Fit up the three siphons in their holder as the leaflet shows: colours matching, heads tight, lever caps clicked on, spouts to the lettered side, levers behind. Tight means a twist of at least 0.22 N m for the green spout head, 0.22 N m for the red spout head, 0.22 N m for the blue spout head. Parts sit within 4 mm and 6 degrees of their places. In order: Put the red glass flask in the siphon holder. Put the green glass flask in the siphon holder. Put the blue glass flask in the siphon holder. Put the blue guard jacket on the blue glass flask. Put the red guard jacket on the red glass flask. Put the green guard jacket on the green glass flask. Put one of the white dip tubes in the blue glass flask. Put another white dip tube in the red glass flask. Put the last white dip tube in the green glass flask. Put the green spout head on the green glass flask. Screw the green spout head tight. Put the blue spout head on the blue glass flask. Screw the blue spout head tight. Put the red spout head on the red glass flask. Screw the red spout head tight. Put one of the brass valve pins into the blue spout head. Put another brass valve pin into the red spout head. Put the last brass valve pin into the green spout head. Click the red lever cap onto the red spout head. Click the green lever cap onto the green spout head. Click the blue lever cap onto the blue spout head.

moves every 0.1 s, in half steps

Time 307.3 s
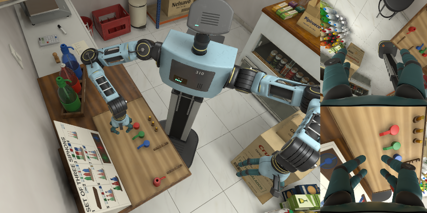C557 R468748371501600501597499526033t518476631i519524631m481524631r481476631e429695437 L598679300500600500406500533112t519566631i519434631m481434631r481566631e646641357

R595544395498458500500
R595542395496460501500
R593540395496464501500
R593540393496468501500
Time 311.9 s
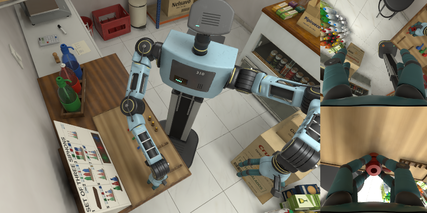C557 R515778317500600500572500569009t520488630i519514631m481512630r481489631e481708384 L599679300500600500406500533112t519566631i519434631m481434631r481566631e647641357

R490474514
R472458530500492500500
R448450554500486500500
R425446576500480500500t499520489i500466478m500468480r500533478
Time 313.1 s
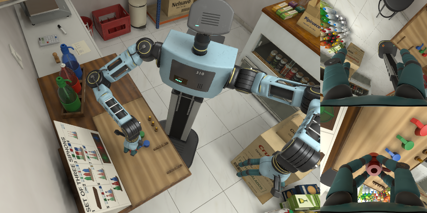C557 R481752352500600499534501594009t520489629i519514631m481512630r481489630e438701413 L598679300500600501406500533112t519566631i519434631m481434631r481566631e647641357

R408436599502444500500
R409436597502440500500
R409436597502436502500
R409436597504432501500
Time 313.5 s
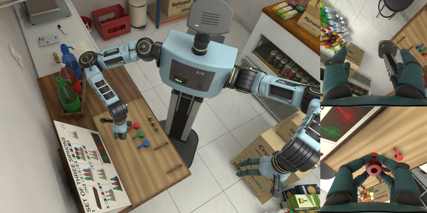C557 R466741367500600499501501600009t520489629i519514631m481512630r481489630e428690432 L598679300500600501406500533112t519566631i519434631m481434631r481566631e647641357

R408436599504430501500
R408436599502426502500
R408438599502424500500
R408438599502424500500
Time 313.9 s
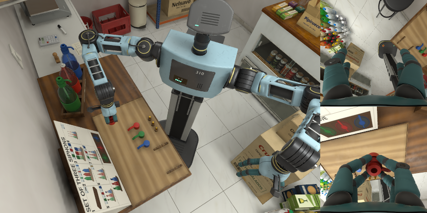C557 R451732383500600499461501592009t521489629i519514631m481512630r481489630e426676453 L598679300500600501406500533112t519566631i519434631m481434631r481566631e646641357

R408438599502424500500
R408440599502424500500
R408440599500424500500e559436606
R408442599500426500500
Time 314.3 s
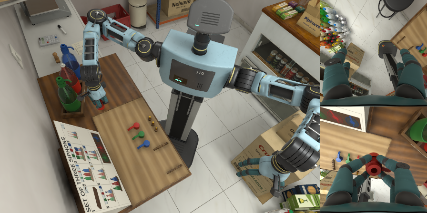C557 R436722398500600500426501568009t521489629i519514631m481512630r481489630e434662473 L598678300500600501406500533112t519566631i519434631m481434631r481566631e646641357

R408444599500430500500
R408448601502432502500
R406450601502436502500
R406452601502440502500
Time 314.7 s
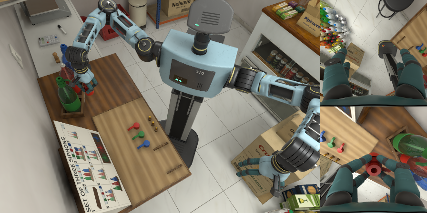C557 R421714414500600500407500536008t521489629i519514631m481512630r481489630e444656486 L598678300500600500406500533112t519566631i519434631m481434631r481566631e646641357

R404452601500444500500
R404456601500448500500e533498529
R402458604502452502500e524506523
R403464606502456502500
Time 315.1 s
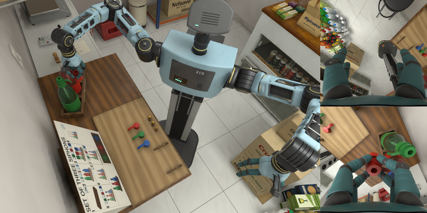C557 R405706430500600499400501507009t521489629i519514631m481512630r481489630e450655492 L598679300500600500406500533112t519566631i519434631m481434631r481566631e646641357

R403468606502460502500
R402474604502464502500
R402480604502468502500
R408488599502472502500
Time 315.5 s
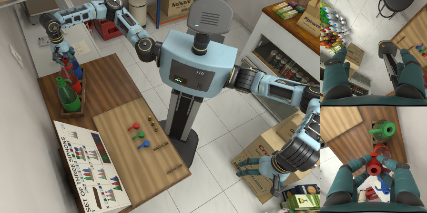C557 R391703445501600499401501489009t521489629i519514631m481512630r481489630e450656492 L598678300500600500406500533112t519566631i519434631m481434631r481566631e646641357

R415498592502476502500
R430504575502480502500
R446506559503486504500
R464504540503490504500
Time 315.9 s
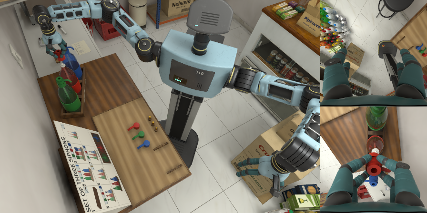C557 R378703459501600499403501476009t521489629i519514631m481512630r481489630e447657490 L598678300500600500406500533112t519566631i519434631m481434631r481566631e646641357

R481502523
hold
Rt497520489i500467479m500468479r500533478
Rt497517492i500471483m500472483r500529483
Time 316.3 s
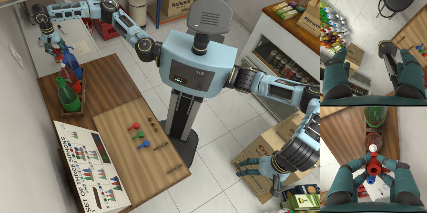C557 R376703461500600500403500475009t521489629i519514631m481512630r481489630e446657489 L598678300500600500406500533112t519566631i519434631m481434631r481566631e646641357

hold
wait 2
R504498501
R506498501
hold
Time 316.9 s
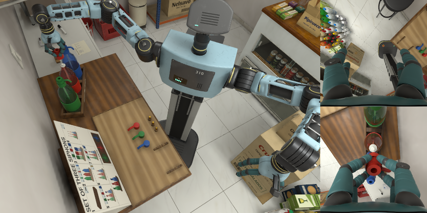C557 R376703461500600500403500475009t521489629i519514631m481512630r481489630e447657489 L598678300500600500406500533112t519566631i519434631m481434631r481566631e646641357

hold
hold
R507514491
R508528483
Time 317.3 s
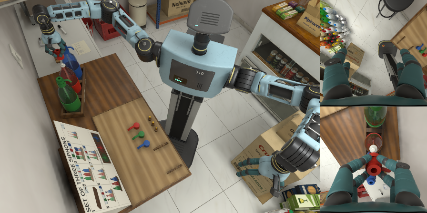C557 R376704460500600500403500475009t521489629i519514631m481512630r481489630e447657489 L598678300500600500406500533112t519566631i519434631m481434631r481566631e646641357

R511540478e501512504
R511544478e499518504
R510542484t497518490i500469481m500470481r500531480e501514504
R507536491t497521488i500465477m500467477r500534476
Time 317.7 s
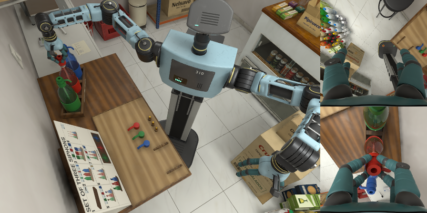C557 R377712456500600500403500475009t521489629i519514631m481512630r481489630e447659490 L598679300500600500406500533112t519566631i519434631m481434631r481566631e646641357

R506530497t497523486i500462474m500464474r500537473
R504524497t497523487i500463475m500465475r500536474
R502516500t498517491i500470483m500472483r500529482
Ri500471483
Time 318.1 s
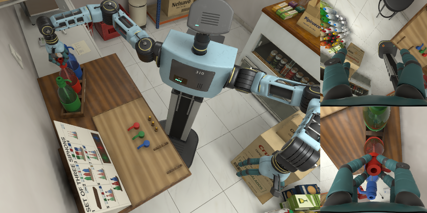C557 R378715456499600500403499475009t521489629i519514631m481512630r481489630e447660490 L598678300500600500406500533112t519566631i519434631m481434631r481566631e646641357

Rt497520489i500467479m500469479r500533478
R500508502500500500500t497522487i500464475m500465476r500536475
Rt497525485i500461472m500462472r500539471
hold
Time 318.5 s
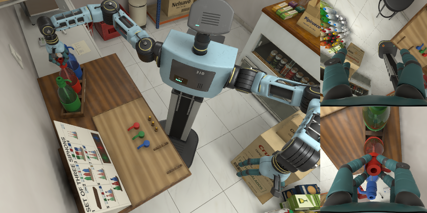C557 R378715456499600500403499475009t521489629i519514631m481512630r481489630e447660490 L598679300500600500406500533112t519566631i519434631m481434631r481566631e646641357

hold
R498504500500522498500
R496502499500538498500
R498502498500520498500
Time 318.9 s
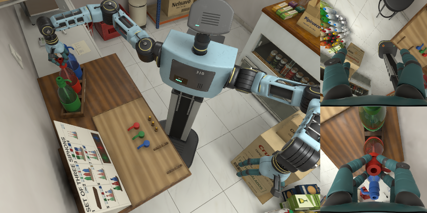C557 R378715455499600501401499486009t521489629i519514631m481512630r481489630e446659490 L598679300500600500406500533112t519566631i519434631m481434631r481566631e646641357

R502502498500496500500
R506502501498506500500
R507502503498534500500
R505502505500546498500
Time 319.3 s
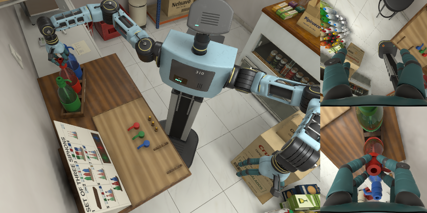C557 R378715455499600500400499495009t521489629i519514631m481512630r481489630e447659490 L598678300500600500406500533112t519566631i519434631m481434631r481566631e646641357

R503502508500536498500
R501502508500494500500e500504502
R499502508500458500500e498510502
R497502507
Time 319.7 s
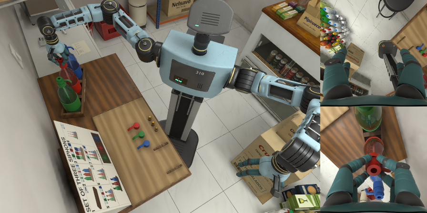C557 R378715456499600500400499491009t521489629i519514631m481512630r481489630e447659490 L598679300500600500406500533112t519566631i519434631m481434631r481566631e646641357

R494502503500484500500
R496502499500524500500
R497502496500550500500
R502502498500530500500
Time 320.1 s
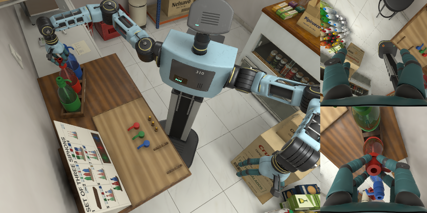C557 R377715456499600501400499502009t521489629i519514631m481512630r481489630e446659489 L598679300500600500406500533112t519566631i519434631m481434631r481566631e646641357

R504498501500494500500
R507498503500468500500t497523487i500463475m500465475r500536474
R505500503500462500500t497517491i500470483m500472483r500529482
R505502503500462500500i500471483
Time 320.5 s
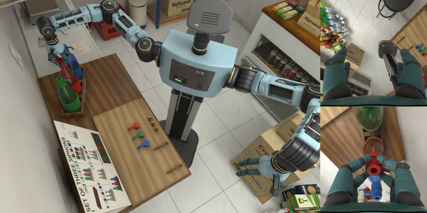C557 R378715456499600501401499488009t521489629i519514631m481512630r481489630e447659490 L598678300500600500406500533112t519566631i519434631m481434631r481566631e646641357

R502502502500466500500
R502500502500476500500
Rt498519490i500469481m500470481r500531480
R504498501t498517491i500471483m500472483r500529482
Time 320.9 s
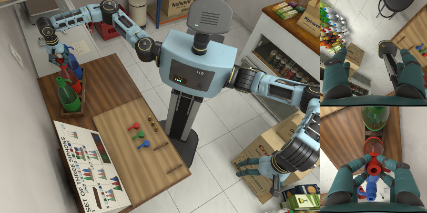C557 R377716456499600500403499476009t521489629i519514631m481512630r481489630e447659490 L598678300500600500406500533112t519566631i519434631m481434631r481566631e646641357

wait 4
R506498501
hold
hold
Rt498519490i500469481m500470481r500531480
Rt498521489i500465478m500467478r500534477
Rt497524486i500462474m500464474r500537473
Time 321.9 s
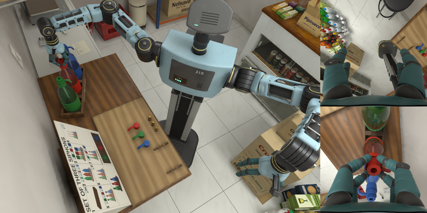C557 R378716456499600501403499476009t521489629i519514631m481512630r481489631e447659490 L598678300500600500406500533112t519566631i519434631m481434631r481566631e646641357

Rt497525485i500461472m500462472r500539471
R504498501
R504500501
R504502501500514498500
R504502501498542498500e500504500
R504502501498580500500
R504502501500614500500
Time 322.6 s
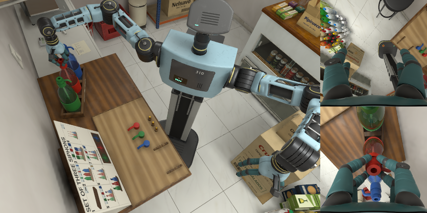C557 R378716456499600500400499494009t521489629i519514631m481512630r481489630e447659490 L598679300500600500406500533112t519566631i519434631m481434631r481566631e646641357

R504502499500636498500e499494496
R506502499500648498500
R506502499498654500500
R504502499498656500500e497492496
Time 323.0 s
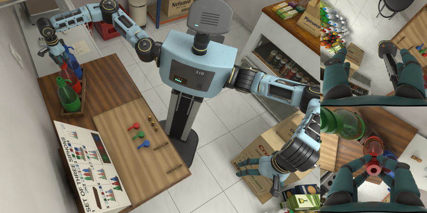C557 R378716456500600501425499566009t521489629i519514631m481512630r481489630e447657489 L598679300500600500406500533112t519566631i519434631m481434631r481566631e646641357

R504502499498656500500
R504502499500656500500
R502502498500656500500
R502502500500656500500e497492494
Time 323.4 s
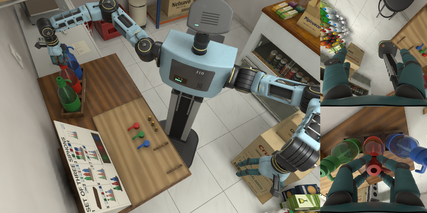C557 R378716455500600501503499600009t521489629i519514631m481512630r481489630e446655488 L598678300500600500406500533112t519566631i519434631m481434631r481566631e646641357

R502502500498656500500
R502502500498656500500
R500502500500656500500
R500502500500656500500
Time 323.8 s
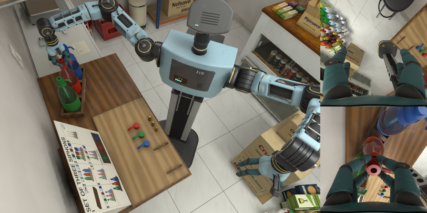C557 R378716455501600500571499571009t521489629i519514631m481512630r481489630e446653487 L598678300500600500406500533112t519566631i519434631m481434631r481566631e646641357

R500502500500656500500e501484494
R502502502500656500500
R500502502500656500500
R500502502500656500500
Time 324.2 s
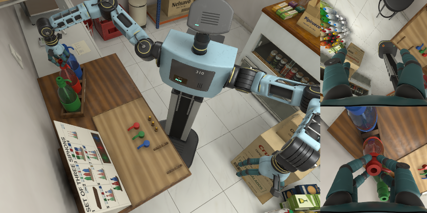C557 R378717455501600499598499481009t521489629i519514631m481512630r481489630e446650486 L598678300500600500406500533112t519566631i519434631m481434631r481566631e646641357

R500502502500656500500e501484492
R503502504500656500500
R503502504500656500500
R503502504500656500500
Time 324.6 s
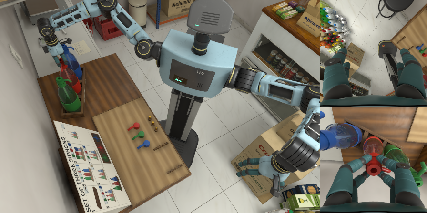C557 R377717455500600499548499412009t521489629i519514631m481512630r481489631e447647485 L598679300500600500406500533112t519566631i519434631m481434631r481566631e646641357

R505502503500656500500
R505502503500656500500e502476486
R505502503500646498500
R505502503500628498500
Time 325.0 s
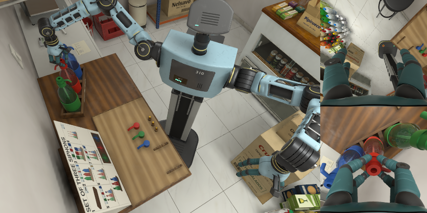C557 R377717456499600500465499406009t521489629i519514631m481512630r481489630e447643482 L598679300500600500406500533112t519566631i519434631m481434631r481566631e646641357

R504502501500594500500
R504502501500556500500
hold
hold
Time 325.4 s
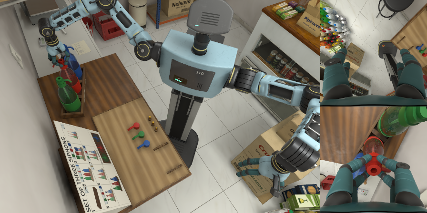C557 R377717456499600500431499428009t521489629i519514631m481512630r481489630e447640480 L598678300500600500406500533112t519566631i519434631m481434631r481566631e646641357

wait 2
Rt498524485m500463472r500538471
R504500501t498517490i500470481m500471482r500529481
Rt498503498i500490495m500492495r500508495
R504496501t498491501i500506500m500508500r500492500
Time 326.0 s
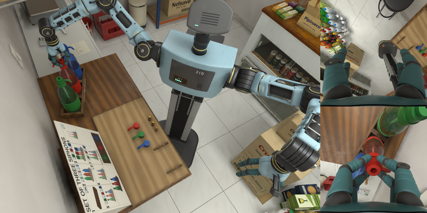C557 R377717456499600500430499429009t521489629i519514630m481512630r481488630e447640480 L598678300500600500406500533112t519566631i519434631m481434631r481566631e646641357

R504492501t498489502i500508501m500511501r500489501
R502484502t499489502i500509501m500511501r500488501
R504470499t499495501m500510502r500493501
R504462497500496500500t500499500i500502500r500498500
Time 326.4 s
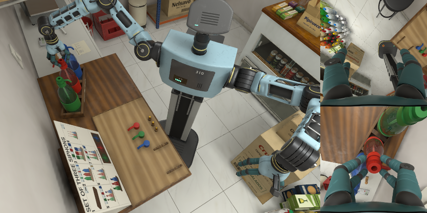C557 R378714456499600500430499429029t519477631i519523631m481523631r481477631e448639480 L598678300500600500406500533112t519566631i519434631m481434631r481566631e646641357

R504468497500472500500t500501500m500505501r500501500
R504480499500440500500i500499500
R502492502500404500500m500498500e499524518
R503496504500376500500m500496499
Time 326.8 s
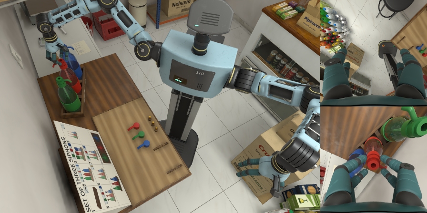C557 R378711455499600500459499409028t519478631i519522631m481525632r481478631e449640482 L598679300500600500406500533112t519566631i519434631m481434631r481566631e646641357

R503498504500358500500
R502500502500350500500
R502500500500348500500m500499500
R502500500500346500500
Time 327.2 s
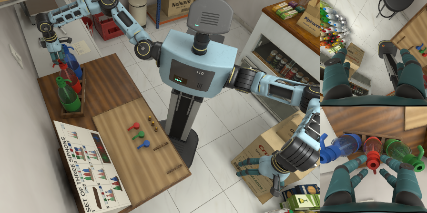C557 R378711455500600499540499408028t519478631i519522631m481522631r481478631e448644484 L598678300500600500406500533112t519566631i519434631m481434631r481566631e646641357

R502498502500346500500e496528513
R503498504500348500500
R502498502500348500500
R502498502500348502500
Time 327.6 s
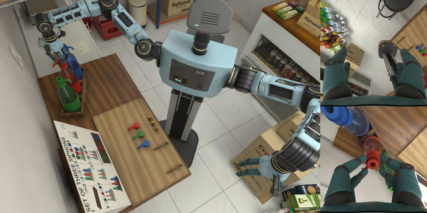C557 R378711455501600499596499470028t519478631i519522631m481522631r481478631e447649486 L598678300500600500406500533112t519566631i519434631m481434631r481566631e646641357

R502498502500346502500e497524509
R502498500500346502500
R502500502500346500500
R502500502500348500500
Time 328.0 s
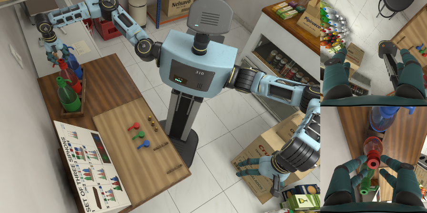C557 R378711455501600500590499544028t519478631i519522631m481522631r481478631e447652487 L598679300500600500406500533112t519566631i519434631m481434631r481566631e646641357

R502500502500348500500
R502498502500348500500e499518506
R502498502500346500500
R502498502500346500500
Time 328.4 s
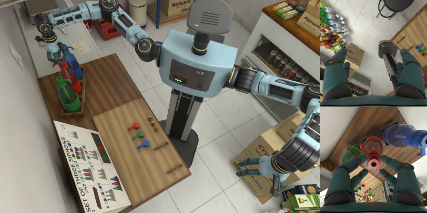C557 R378711455501600501515499599028t519478631i519522631m481522631r481478631e446654488 L598678300500600500406500533112t519566631i519434631m481434631r481566631e646641357

R504498501500346500500
R502498502500348500500e501516506
R502498502498348500500
R502500502498346500500
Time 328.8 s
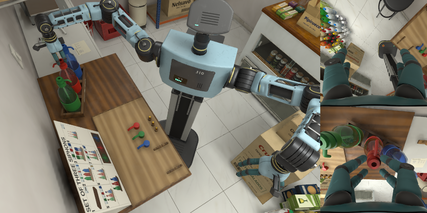C557 R378711455500600501435499576028t519478631i519522631m481522631r481478631e447657489 L598678300500600500406500533112t519566631i519434631m481434631r481566631e646641357

R502500502500346500500
R502498502500350500500e501514504
R504498501500366500500
R502500502500390500500
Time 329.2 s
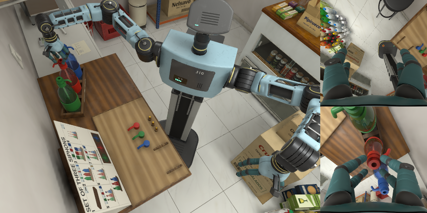C557 R378711455499600500400499505028t519478631i519522631m481522631r481478631e447659490 L598678300500600500406500533112t519566631i519434631m481434631r481566631e646641357

R502512502500428500500
R502524502500462500500t500505500i500495500m500495500r500504500
R502530502
R502528502t500505500i500495500r500504500
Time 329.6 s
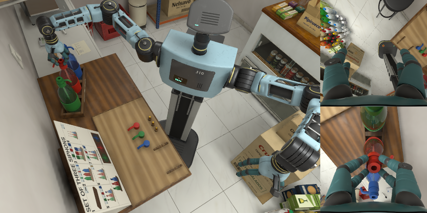C557 R378715455499600500402499481019t519482631i519518631m481518631r481481631e447659490 L598678300500600500406500533112t519566631i519434631m481434631r481566631e646641357

R502520502t500505500i500495500m500495500r500504500
Rt500505500i500495500m500495500r500504500
R504506501t500505500i500495500m500498500r500504500
R504504501500504500500t500505500i500501500m500501500r500499500
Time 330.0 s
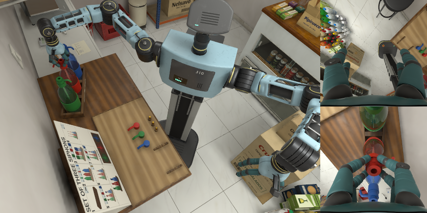C557 R378717455499600500402499481012t519487631i519515632m481516631r481484631e447660490 L598678300500600500406500533112t519566631i519434631m481434631r481566631e646641357

R502504502500528500500t500506497i500490496m500490496r500509497
R502504502500560500500t500516492i500473486m500473486r500525488e500502500
R500504502500600500500t500524485i500460473m500460473r500537476
R502502502500630500500t499525484i500460471m500458470r500538473
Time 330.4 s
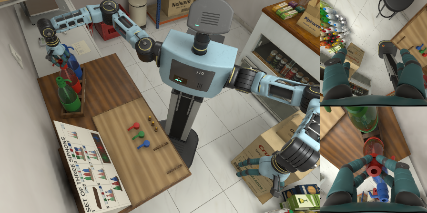C557 R378717455499600501401499517006t520491630i519513630m481514630r481487630e446660490 L598679300500600500406500533112t519566631i519434631m481434631r481566631e646641357

R502502502500648500500
R502502502500656500500m500460471r500538472e499492496
R502502502500658500500
R505504503500658500500
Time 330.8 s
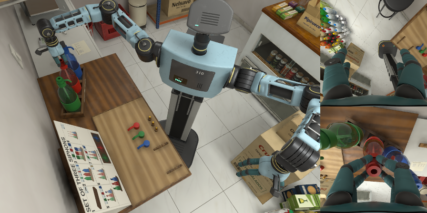C557 R378717455500600501439499579006t520491629i519513630m481514630r481487630e446658489 L598679300500600500406500533112t519566631i519434631m481434631r481566631e646641357

R505504503500658500500
R505504503500658500500e502490498
R502504502500658500500
R502504502500660500500
